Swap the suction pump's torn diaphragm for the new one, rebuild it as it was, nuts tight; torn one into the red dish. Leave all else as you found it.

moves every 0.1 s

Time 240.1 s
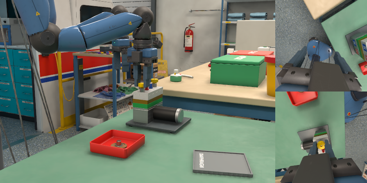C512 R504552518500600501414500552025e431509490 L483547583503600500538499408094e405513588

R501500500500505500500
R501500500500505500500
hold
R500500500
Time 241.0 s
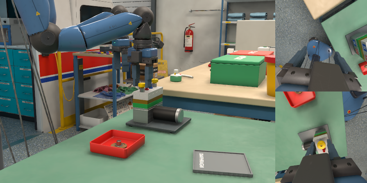C512 R504552518500600501417500556040e431509490 L483547583503600500538499408094e405513588

R499493498500497500500
R498488495500493500500
R497489492500488500500
R495493489499484500500
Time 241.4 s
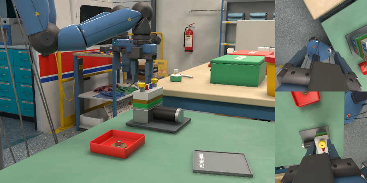C512 R503548516500600501410500544040e431510490 L483547583503600500538499408094e405513588

R494496487499482500500
R495497487500481500500
R495498488500481500500
R495498488499482500500
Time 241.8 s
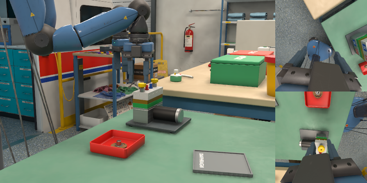C512 R501547510500600500401500517040e428510488 L483547583503600500538499408094e405513588

R495498487499482500500
R495498488500481500540
R494499488500481500540
R495500487500482499540
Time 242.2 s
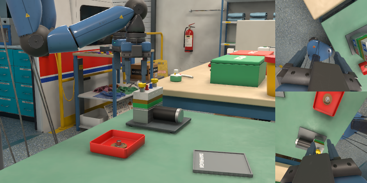C512 R499546505501600500401501488040e425511486 L483547583503600500538499408094e405513588

R495500488499482499540
R495499488499481499540
R495499487500481500540
R495500487500482500528
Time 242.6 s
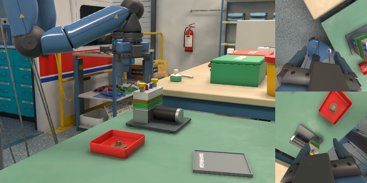C512 R497546499502600500408502460080e421512484 L483547583503600500538499408094e405513588

R495500488499482500500
R495500488499481499500
R495500488499481499500
R494500488499482500500
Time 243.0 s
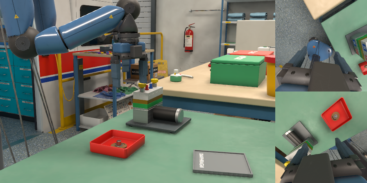C512 R494547494503600499424502435093e418512483 L483547583503600500538499408094e405513588

R494500487500482501500
R495500487500481500500
R495501488499481500500
R495501488499482500500
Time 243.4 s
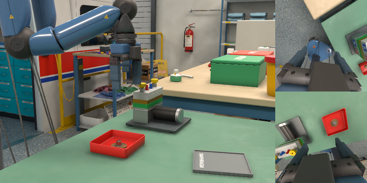C512 R492547488503600500445501416093e415513482 L483547583503600500538499408094e405513588

R495500488500482500500
R495500489500483500500
R497500493500489500500
hold
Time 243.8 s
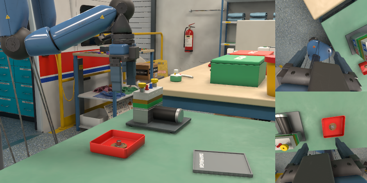C512 R490547484503600500463502407093e413513481 L483547583503600500538499408094e405513588

hold
hold
hold
hold
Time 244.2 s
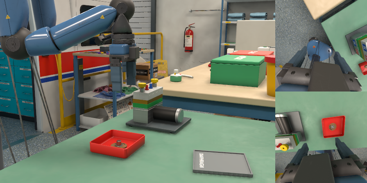C512 R490547484503600500463501407093e413513481 L483547583503600500538499408094e405513588

hold
hold
hold
hold
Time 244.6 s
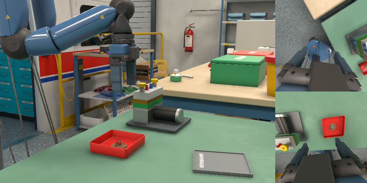C512 R490547484503600500463501407093e413513481 L483547583503600500538499408094e405513588

done
